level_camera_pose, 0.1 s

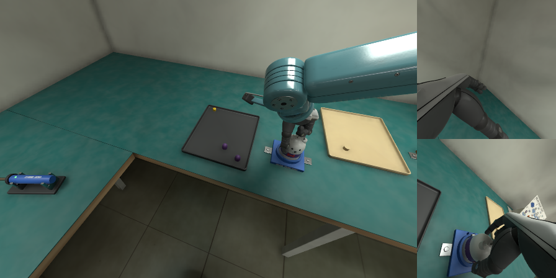R 234 344 295, 13 98 -15, 84 -3 55, 44, tips 11 6 124, 18 86 125, 6 44 67. L -112 -25 329, 52 56 64, 76 4 -65, 96, tips 15 12 123, 21 -106 124, 4 -106 125. Base. Camera 407, 0 75 66, 100 0 0
R558586324513598485584497555044t500500500i500500500m500500500 L472494332552556564576504435096t500500500i500500500m500500500 B500500500

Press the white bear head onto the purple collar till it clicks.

R558586324513598485584498555043t503501500i498500500m500500506
